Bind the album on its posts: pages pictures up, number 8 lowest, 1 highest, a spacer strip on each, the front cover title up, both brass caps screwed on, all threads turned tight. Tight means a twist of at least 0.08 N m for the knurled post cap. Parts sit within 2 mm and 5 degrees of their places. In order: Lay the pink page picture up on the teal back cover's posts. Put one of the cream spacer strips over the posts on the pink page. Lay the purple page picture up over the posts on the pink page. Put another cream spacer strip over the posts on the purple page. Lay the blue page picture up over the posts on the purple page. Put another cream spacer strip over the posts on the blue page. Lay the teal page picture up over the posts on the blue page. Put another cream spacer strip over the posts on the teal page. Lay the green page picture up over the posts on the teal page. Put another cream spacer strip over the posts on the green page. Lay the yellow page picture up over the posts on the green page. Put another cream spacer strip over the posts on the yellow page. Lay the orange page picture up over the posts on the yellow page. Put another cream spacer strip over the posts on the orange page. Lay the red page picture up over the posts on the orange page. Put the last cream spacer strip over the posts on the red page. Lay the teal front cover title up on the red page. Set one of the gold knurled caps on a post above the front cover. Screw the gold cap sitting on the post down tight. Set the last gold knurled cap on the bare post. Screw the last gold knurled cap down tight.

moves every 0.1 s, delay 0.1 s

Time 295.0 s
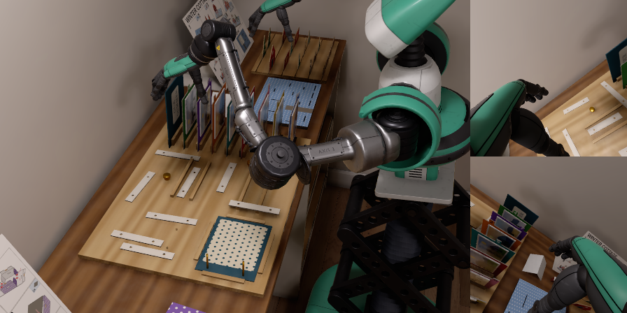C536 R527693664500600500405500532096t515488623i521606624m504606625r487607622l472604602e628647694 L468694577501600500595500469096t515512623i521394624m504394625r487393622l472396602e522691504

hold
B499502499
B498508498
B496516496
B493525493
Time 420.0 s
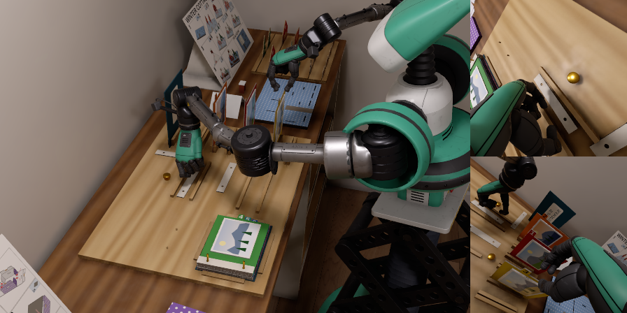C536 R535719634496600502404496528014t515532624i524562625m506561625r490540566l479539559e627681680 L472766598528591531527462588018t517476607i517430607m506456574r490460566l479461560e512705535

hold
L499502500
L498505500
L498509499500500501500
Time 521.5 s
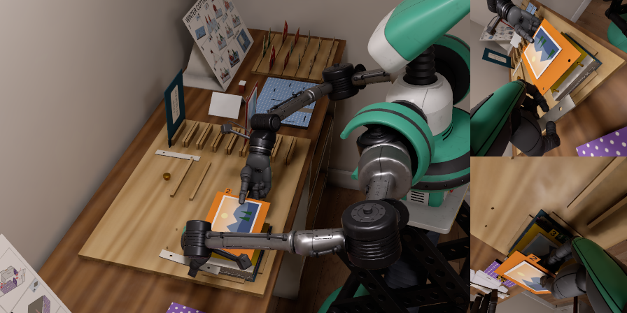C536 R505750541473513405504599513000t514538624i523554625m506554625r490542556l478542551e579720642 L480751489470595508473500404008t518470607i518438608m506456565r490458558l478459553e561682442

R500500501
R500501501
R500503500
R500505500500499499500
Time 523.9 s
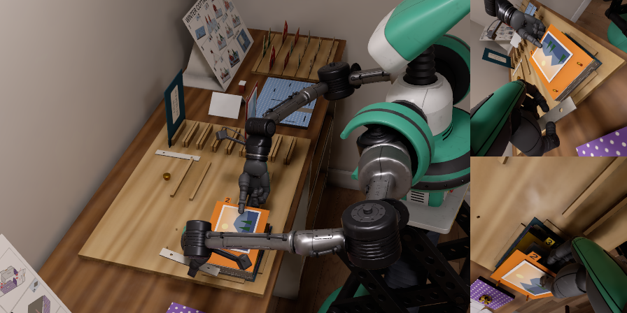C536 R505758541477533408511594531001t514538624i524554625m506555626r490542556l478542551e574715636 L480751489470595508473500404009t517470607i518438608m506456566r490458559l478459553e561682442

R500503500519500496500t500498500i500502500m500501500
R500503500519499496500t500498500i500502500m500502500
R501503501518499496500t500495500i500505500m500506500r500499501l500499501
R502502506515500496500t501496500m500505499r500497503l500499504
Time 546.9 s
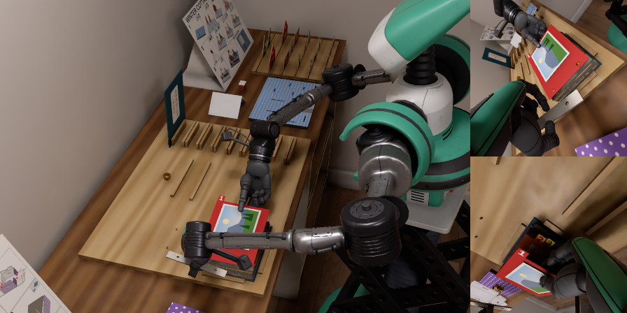C536 R505758542471517406509599515000t514538624i524553626m506554625r490543556l478542551e579720641 L480751489471595509474501404008t517469606i519437609m507455562r490457556l478458551e560681443

hold
hold
R501499500
hold
Rt502510497i499494498m500496498
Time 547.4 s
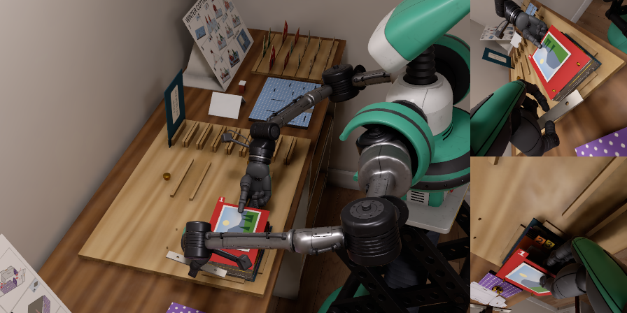C536 R505758542470517406509599515000t515538624i524553626m506554625r490543556l478542551e579721641 L480751489471595509474501404008t517469606i519437609m507455562r490457556l478458551e560681443

R500499500502500500500t501504499i500498499m500499499
R500499500505500499500t500499500i500501500m500501500
R500499500510499498500t500499500i499502500m500501500
R500500500514499497500t500498500i499502500m500502500
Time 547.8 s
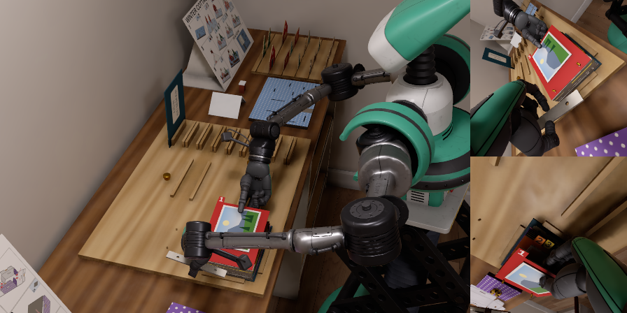C536 R505758542471521407510598519003t515536625i524554626m506555625r490543556l478542551e578720641 L480751489471595509474501404008t517469606i519437609m507455562r490457556l478458551e560681443

R501500500516499496500t500498500i500502500m500502500
R501499499517500496500t500495500i500506500m500505500r500499501l500499501e483475484
R500499499518499496500t500497500i500506500m500505500r500499502l500500503
R500499499519499496500r500498506l500499503
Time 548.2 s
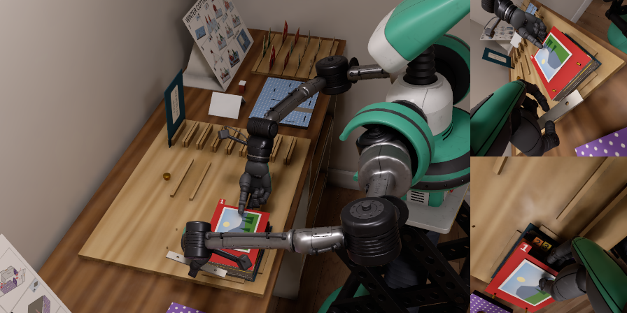C536 R505759542473543414514590541011t514533625i524559626m506559625r490542556l478541552e572711636 L480751489471595508474501404008t517469606i519437609m507455562r490457556l478458551e560681443

R500499499518500496500r500499504l501498506
R501498500517500497500i500500499r500497504
R502499505515499497500r500498503l500500503e494491483
R503498511512499498500r500499503l500500502e498498492 L501500501
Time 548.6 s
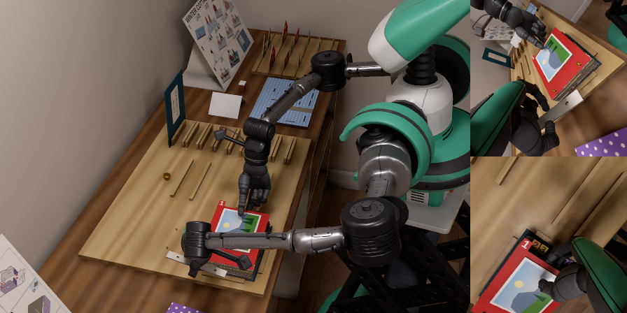C536 R506759543477565427518576562014t515532625i523561625m506562625r490540562l479539558e567703627 L480751489471595509474501404008t517469606i519437609m507455562r490457556l478458551e560681443

R505495519507500499500 L504501505500501499500
R508491526 L509503510500501498500
R509482530r500501501 L518507518499501496500
R509472530r500501501 L525511525498500495500
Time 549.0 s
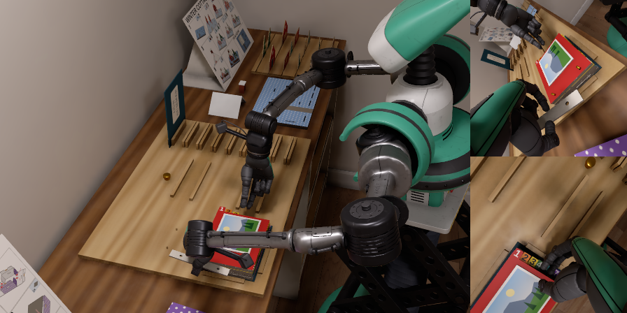C536 R508757551478571433519570569014t515532625i523561625m506562625r490539564l478539559e567702629 L482753491473596509473501404008t517469606i519437609m507455562r490457556l478458551e560681443

R508466527r500501501 L528512529498500494500
R507465524r500500501 L527511528498501494500
R504472518 L521509521499501495500
R503481512 L513506514499501497500
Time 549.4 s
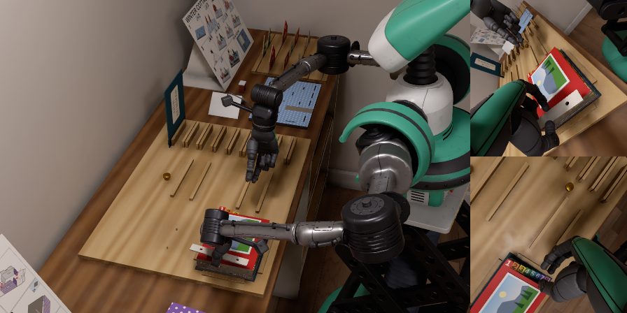C536 R511743562478571433519571568014t515532625i523561625m506562625r490540566l478539559e571697640 L494758503481598506472500404008t517469606i519437609m507455562r490457556l478458551e561679443

R501491505 L507503507500500498500t501497498
hold
hold
hold
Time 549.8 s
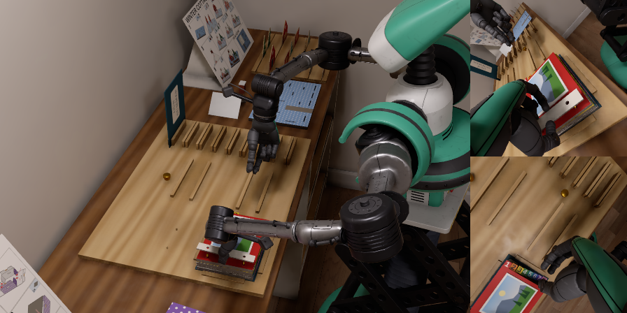C536 R511740564478571433519570568014t515532625i523561625m506562625r490540566l478539559e572695642 L496759505483598505472501404009t518470606i519437608m507455562r490457556l478458551e560679443

L500500500
L499501500500500499500
L499502500499500498500
L499503500499500497500
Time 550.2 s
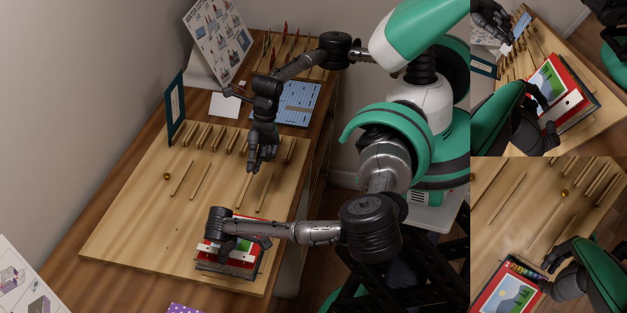C536 R512740564478571433519570568014t515532625i523561625m506562625r490540566l478539559e572695642 L496759505484599505472501404009t518470606i519437608m507455562r490457556l478458551e560679443

L500504500499500497500
L500505499499500497500
L500505499
L500506500
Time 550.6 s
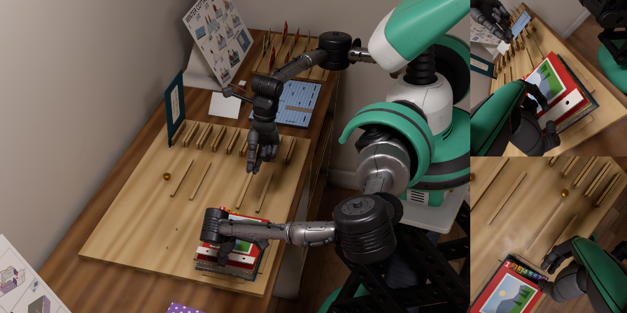C536 R511740564478571433519570568014t515532625i523561625m506562625r490540566l478539559e572695642 L496761505489599504472501404009t518470606i519437608m507455562r490457556l478458551e558680444

L500507500
L500507500
L500505500
L500504500
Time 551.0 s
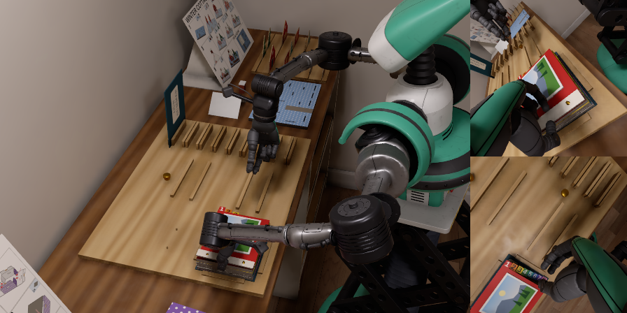C536 R511740564478571433519570568014t515532625i523561625m506562625r490540566l478539559e572695642 L496764505489599504472501404009t518470606i519437608m507455562r490457556l478458551e556681444

hold
hold
hold
L501500500499500499500
L501500501499500498500t499497499i500506497
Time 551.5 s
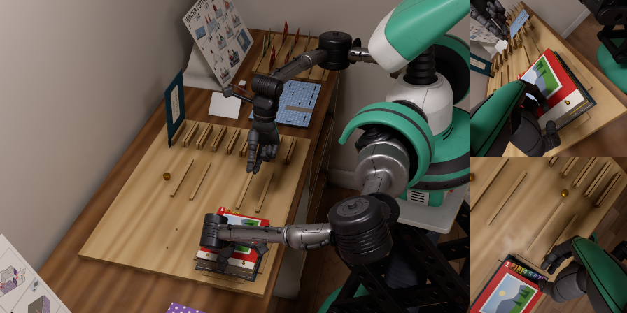C536 R511740564478571433519570568014t515532625i523561625m506562625r490540566l478539559e572695642 L496765505489599504472501404009t518470606i519437608m507455562r490457556l478458551e556681444

L500500501499501497500t500499499i500502499
L499500501499501497500t500501500i500499500
Li500498500
Lt500503500i500497500
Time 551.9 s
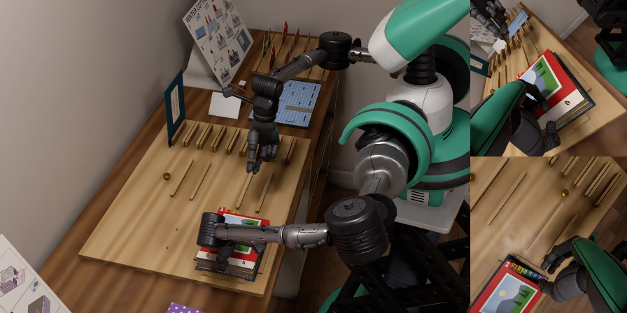C536 R511740564478571433519570568014t515532625i523561625m506562625r490540566l478539559e572695642 L496765505492600502471500404009t518470607i518437608m507455562r490457556l478458551e554682444

Lt499506500i499493500m500501504r500501504l500501503
L501499500m500501506
L501498500m500500506r500502507l501502506
L500495500i499499500m499500506
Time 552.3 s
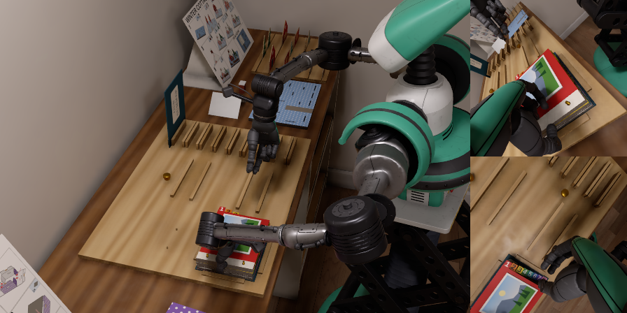C536 R511740564478571433519570568014t515532625i523561625m506562625r490540566l478539559e572695642 L496765505493600502471500404017t517476606i518431608m507456566r490458559l478459553e554682445

L500490501m499500505r500499503l500500503
L500487500m500501504r500500502l500500502
L500487500r500500502
L500490500m500500501r500501502
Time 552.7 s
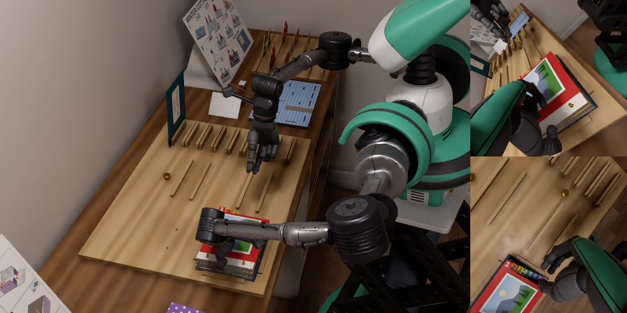C536 R511740564478571433519570568014t515532625i523561625m506562625r490540566l478539559e572695642 L496762505493600502471500404018t517476607i517430608m506456573r490459564l478460558e555681444

L501494500l501500501
L500498500
hold
hold
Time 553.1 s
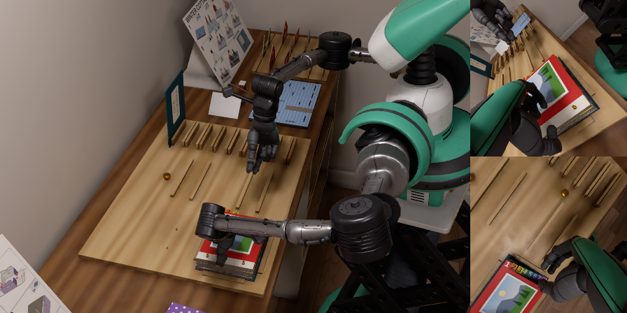C536 R511740564478571433519570568014t515532625i523561625m506562625r490540566l478539559e572695642 L496759505493600502471500404018t517476607i517430608m506456574r490460566l479461559e556680444

hold
R501499501
R501499502500501500500 L500500502 B500501501
R502500504 L500499504 B500502502
R502500505e502496505 L500499506500501500500 B500503504
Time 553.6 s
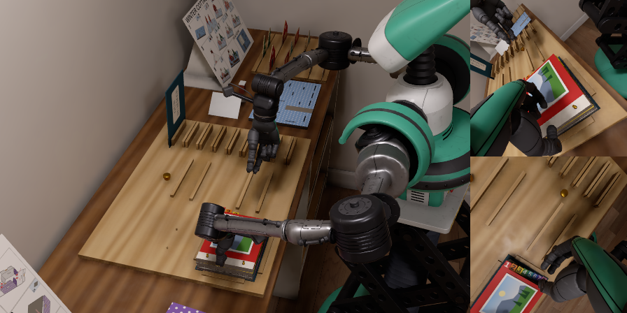C536 R512740565478571433520571568014t515532625i523561625m506562625r490540566l478539559e572695642 L496759505493600502471500404019t517476607i517430608m506456574r490460566l479461559e556681444

R503500507500501500500 L501500509 B500504506
R503499511 L501500512501502500500 B500506508
R504500513500502500500 L501500514501502500500 B500507509
R505500515500502499500 L500500515500502500500 B500508511
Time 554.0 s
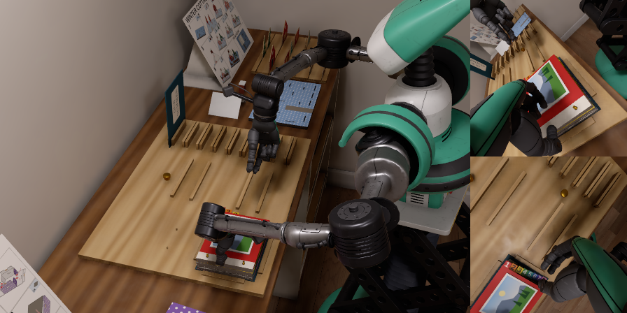C536 R512740565478571433519571568014t515532625i523561625m506562625r490540566l478539559e571694643 L496759506493600503471501404019t517476607i517430608m506456574r490460566l479461559e555681442

R506500516500503499500 L500500518500503500500 B499509513
R506500519500503500500 L500499521500503500500 B499511514
R507500520501503500500 L501499522500503500500 B499512515
R508499522501503500500 L501500524500503500500 B500512517
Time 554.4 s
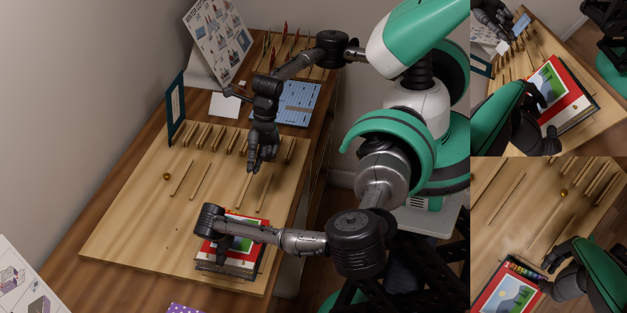C536 R512740564478571433520571568014t515532625i523561625m506562625r490540566l478539559e570695644 L496759505493600502471500404019t517476607i517430608m506456574r490460566l479461559e554684438

R508500524500503500500 L501500526500504500500 B500513518
R508500526500504500500 L501499529500504500500 B500514519
R509500527500504500500 L501499530500504500500 B499515520
R510500527500504500500 L501500530501504500500 B499516521
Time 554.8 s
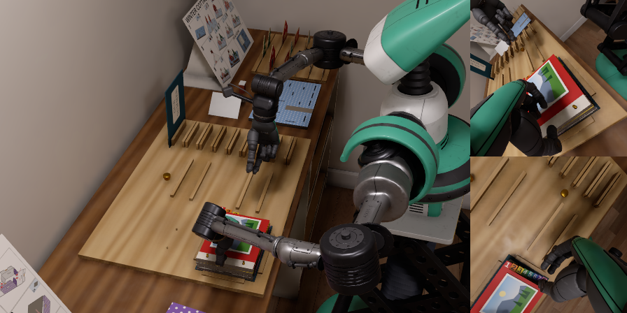C536 R511740564478571433520570568014t515532625i523561625m506562625r490540566l478539559e568695645 L496759505493600502471500404019t517477607i517430608m506456574r490460566l479461559e551687432

R511500529500504500500e520498522 L502500531501504500500 B499517522
R510500530500504499500e521497522 L501500532500504500500 B499517523
R510499531500504499500 L500499534500504501500 B499517523
R511500531500504500500 L501499535500504501500 B499517523
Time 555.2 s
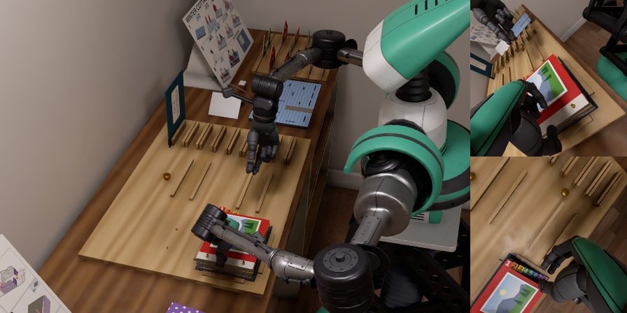C536 R511740564478571433519570568014t515532625i523561625m506562625r490540566l478539559e567695645 L496759504493600502471500404019t517477607i517430608m506456574r490460566l479461559e548692425

R511500532500505500500 L502499535500504500500 B499517524
R511500532500505500500 L502500534500505500500 B499518524
R511499531500504500500 L501500534501505500500 B499518524
R511500531501504500500 L501500534501505500500e477509517 B499518524
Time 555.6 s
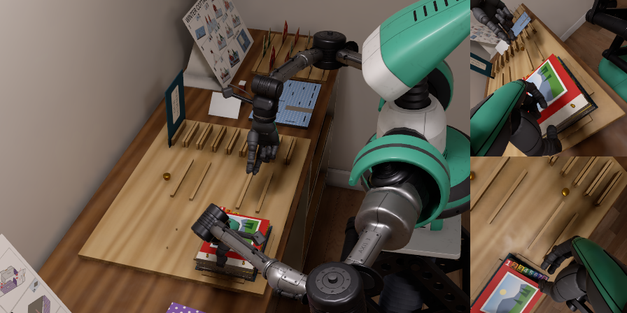C536 R511740563478571433519571568014t515532625i523561625m506562625r490540566l478539559e568696644 L496759504493600502471500404019t517477607i517430608m506456574r490460566l479461559e544698419

R510500531501505499500 L501499534500504500500 B499517524
R510500531500505499500 L501499534500504501500 B499517523
R510500530500504500500 L501499533500504500500 B500517522
R510500529500504500500e527495516 L501499532500504500500 B500517522
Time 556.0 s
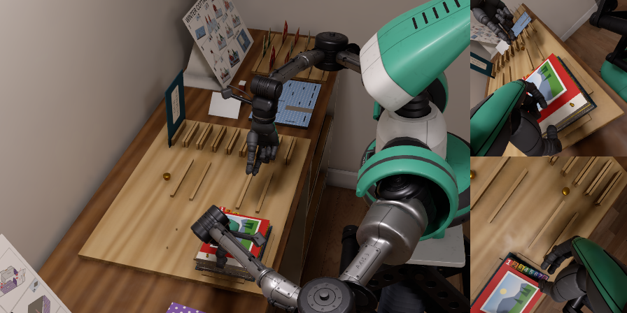C536 R511740563479571433519570568014t515532625i523561625m506562625r490540566l478539559e569696642 L496759503493600502472500404019t517477607i517430608m506456574r490460566l479461559e540702415

R509499528500504500500 L501500531500504500500 B499516521
R509499527500504500500 L501500529501504500500 B499515521
R509499526500503500500 L501499528501504501500 B499514520
R509500524500503500500 L501499527500503501500 B500514518
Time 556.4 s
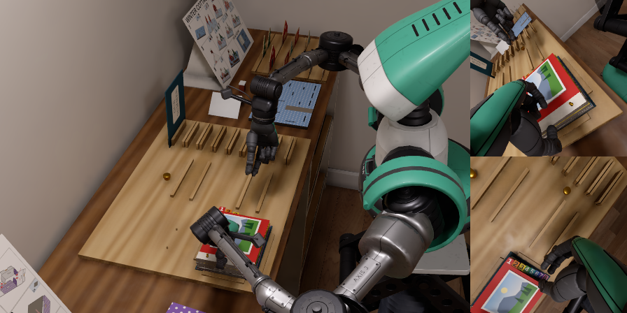C536 R511740562478571433519571568014t515532625i523561625m506562625r490540566l478539559e572694640 L496759502493600503472501404019t517477607i517430608m506456574r490460566l479461559e538706412

R507501523500503500500 L500500525500503500500 B499513517
R506500521500503500500 L500500523500503500500 B500512516
R506499519500503500500 L500500520500503500500 B499510515
R506499517500503500500 L501499519500503500500e489500512 B500509512
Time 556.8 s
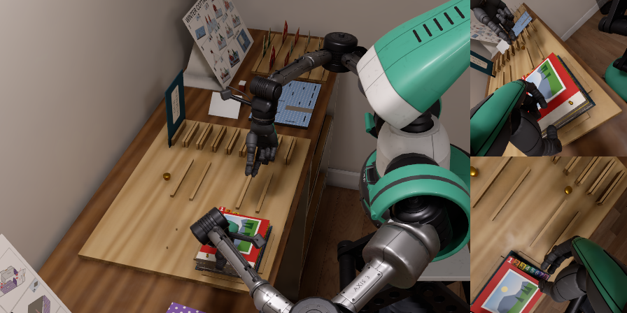C536 R511740561479571433518571568014t515532625i523561625m506562625r490540566l478539559e575694637 L496759502493600502473500404019t517477607i517430608m506456574r490460566l479461559e536708410

R505500515 L501499517 B499508511
R504500513501502499500 L501499514500502501500 B500508510
R503500511 L500500511 B500506508
R503500508500501500500 L500500508 B500505506
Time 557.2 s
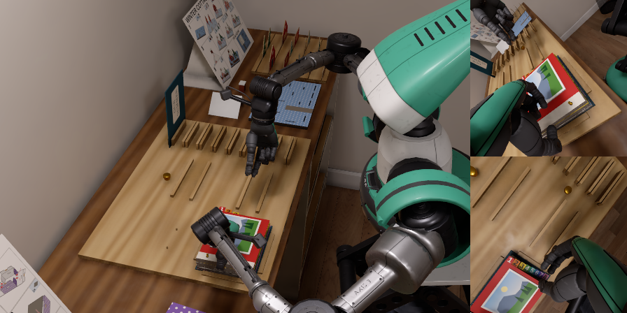C536 R511740561479571433519570569014t515532625i523561625m506562625r490540566l478539559e576693634 L496759502493600502472500404019t517477607i517430608m506456574r490460566l479461559e535708409

R502500506 L500500507500501500500 B500503504
B500502503
R501500502
R500500501 L500500500
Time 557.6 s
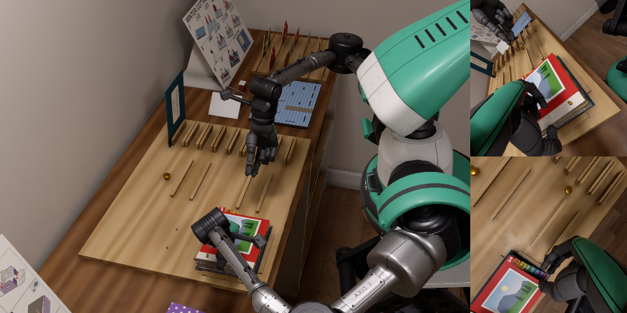C536 R511740561479571433518570569014t515532625i523561625m506562625r490540566l478539559e577693633 L496759502493600502472500404019t517477607i517430608m506456574r490460566l479461559e535709408

L500500500
R500499500500501500500
R500500500
hold
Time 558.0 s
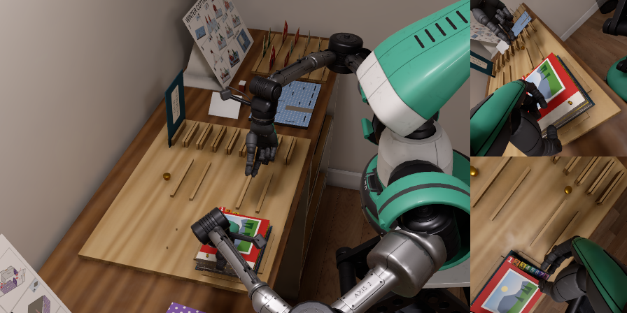C536 R511740561479571433519570569014t515532625i523561625m506562625r490540566l478539559e577693633 L496759502493600502473500404019t517477607i517430608m506456574r490460566l479461559e535709408

hold
R500499501 L500499499
R497498505501498501500 L497497494500500501500
R493496510503495501500 L492493487501500503500
R487492519505491502500 L485488476502499505500
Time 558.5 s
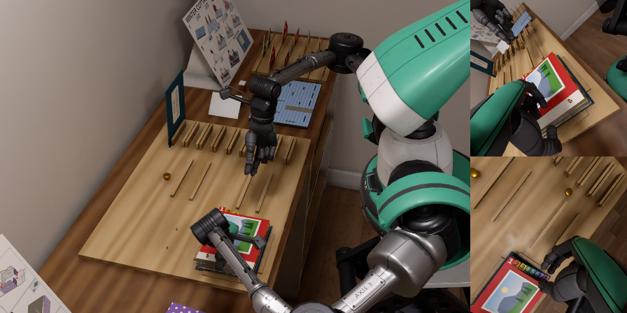C536 R510740563480571433517570570014t515532625i523561625m506562625r490540566l478539559e578692634 L495758500492600502473500404019t517477607i517430608m506456574r490460566l479461559e535709408

R482489526506487504500 L480484466502499507500
R478487531507485505500 L476480460502499508500
R477486533508484505500 L475479458502499509500
R476486534509483505500 L475480459502499509500
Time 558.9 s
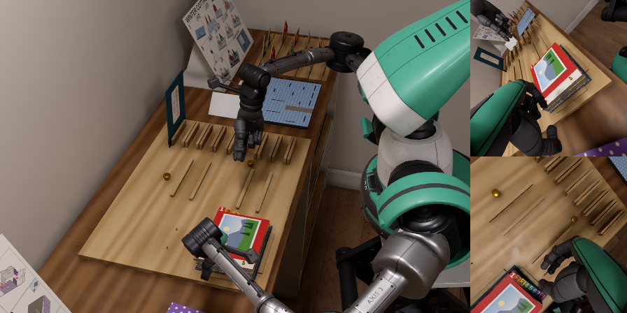C536 R502735574488576437500564577014t515532625i523561625m506562625r490540566l478539559e578692634 L486751486481598505474500403019t517477607i517430608m506456574r490460566l479461559e541706401

R477486534509483505500 L477482462502499508500
R477486534509483505500 L482486471501500506500e510491490
R477486534509484505500 L488490481501500504500
R477486534509484505500 L494495491
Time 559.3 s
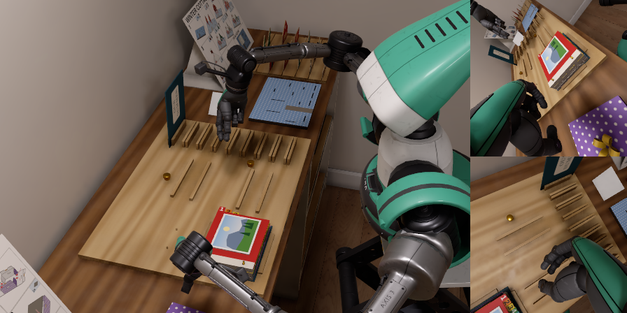C536 R493730589498583445476553581014t515532625i523561625m506562625r490540566l478539559e576691633 L477744472471595508474500403019t517477607i517430608m506456574r490460566l479461559e546703395

R477487533509483505500
R477487533509483505500
R477488533508483505500
R477489534508483505500
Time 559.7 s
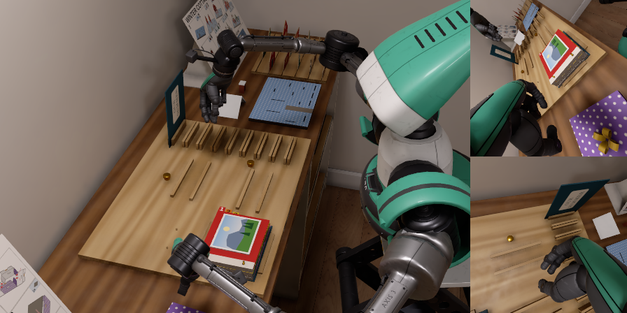C536 R484725603505590456454541579014t515532625i523561625m506562625r490540566l478539559e573690632 L476743471470595508475500403019t517477607i517430608m506456574r490460566l479461559e547702394

R477491533509483505500e495495498
R477493533509484506500
R477494533509484506500
R478495533509483505500
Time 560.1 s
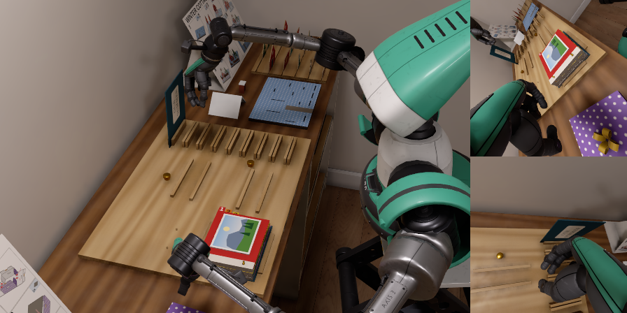C536 R475721618508594468434529569014t515532625i523561625m506562625r490540566l478539559e570688631 L476744471470595508475500403019t517477607i517430608m506456574r490460566l479461559e547702394

R478495533509483505500
R477494534508483506500
R477494534508484506500
R478494533509484506500
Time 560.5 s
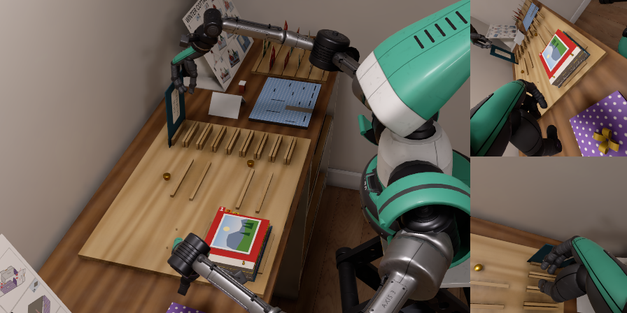C536 R466719632508598481417517553014t515532625i523561625m506562625r490540566l478539559e566688629 L476743471470595508475500403019t517477607i517430608m506456574r490460566l479461559e547702394

R478495533509483505500
R479495531508484505500
R480495529508485505500
R485495522506489504500
